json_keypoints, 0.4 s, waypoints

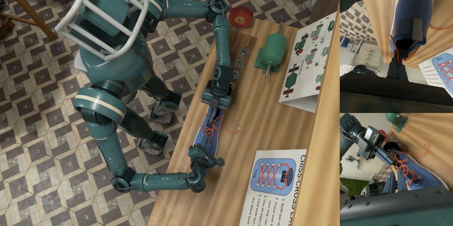R 431 -155 158, -6 89 -45, 74 -26 -62, 8. L 419 -64 140, -5 -70 -72, 100 -7 0, 3. Base. Camera 471 -415 1252, -19 28 -94, 94 32 -10
{"right": {"points": [438.8, -262.3, 211.6, 420.5, -151.8, 166.3, 441.6, -159.1, 148.8]}, "left": {"points": [425.0, 19.7, 226.1, 430.7, -64.6, 140.1, 407.8, -63.1, 140.2]}, "base": [0.0, 0.0, 0.000]}

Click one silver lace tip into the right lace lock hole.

{"right": {"points": [438.6, -262.2, 211.4, 420.0, -151.6, 166.4, 441.7, -159.1, 148.3]}, "left": {"points": [424.3, 20.6, 225.4, 437.4, -64.3, 139.5, 399.5, -61.8, 139.6]}}
